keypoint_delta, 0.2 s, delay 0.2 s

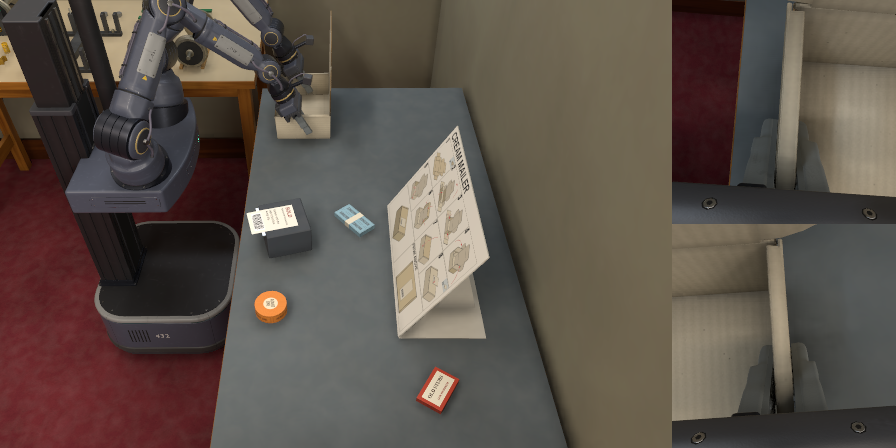R -84 1056 1479, 48 88 -3, 2 -5 -100, 11. L -88 1065 1719, 47 88 1, 0 2 -100, 9. Base. Camera 1873, 0 70 71, 100 0 0

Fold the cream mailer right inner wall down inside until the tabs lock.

R501525502498501481498500500 L500504497500500505501500496 B500500500
